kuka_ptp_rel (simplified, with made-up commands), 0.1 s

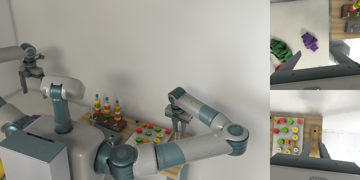R joints 103 60 -94 122 -95 88 -108, 562 -322 133, 26 -4 -96, -16 -99 0, 30. L joints -8 116 16 112 117 -86 27, 446 494 229, 0 0 -100, 0 -100 0, 128. Torso joints 610. Base. Camera -693 -616 1090, 80 35 -49, 40 -91 1

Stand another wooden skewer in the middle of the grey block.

R: PTP_REL {A1 -0.98, A2 0.20, A3 -0.32, A4 0.30, A5 -1.06, A6 -0.71, A7 0.21}
